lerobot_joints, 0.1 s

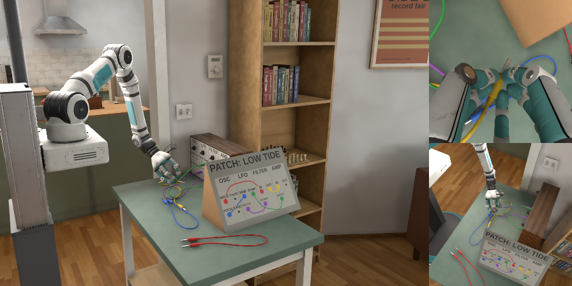R joints -39 57 109 107 -49 91, 520 146 127, 42 -58 -69, -90 -35 -25, 17, tips 0 -16 146, 15 -5 147, 9 13 147, -8 15 147, -16 -7 147. Torso joints 795. Base. Camera -113 -1311 735, 48 83 -27, 86 -50 -1
{"j1.pos": -39.3, "j2.pos": 56.6, "j3.pos": 108.6, "j4.pos": 106.8, "j5.pos": -48.6, "j6.pos": 90.9, "grip.pos": 11, "thumb_x.pos": 0.0, "thumb_y.pos": -16.2, "thumb_z.pos": 146.3, "index_x.pos": 15.1, "index_y.pos": -4.8, "index_z.pos": 146.5, "middle_x.pos": 9.4, "middle_y.pos": 12.9, "middle_z.pos": 146.8, "ring_x.pos": -8.4, "ring_y.pos": 15.2, "ring_z.pos": 147.0, "little_x.pos": -16.2, "little_y.pos": -7.0, "little_z.pos": 147.1, "t1.pos": 795.5, "forward.pos": 0.0, "left.pos": 0.0, "turn_left.pos": 0.0}

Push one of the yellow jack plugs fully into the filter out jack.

{"j1.pos": -38.5, "j2.pos": 56.1, "j3.pos": 108.9, "j4.pos": 97.5, "j5.pos": -45.9, "j6.pos": 90.7, "grip.pos": 2, "thumb_x.pos": 0.0, "thumb_y.pos": -15.8, "thumb_z.pos": 147.1, "index_x.pos": 15.3, "index_y.pos": -5.3, "index_z.pos": 147.0, "middle_x.pos": 9.7, "middle_y.pos": 13.1, "middle_z.pos": 146.9, "ring_x.pos": -10.4, "ring_y.pos": -2.8, "ring_z.pos": 140.0, "little_x.pos": -6.2, "little_y.pos": 9.0, "little_z.pos": 139.1, "t1.pos": 795.5, "forward.pos": 0.0, "left.pos": 0.0, "turn_left.pos": 0.0}
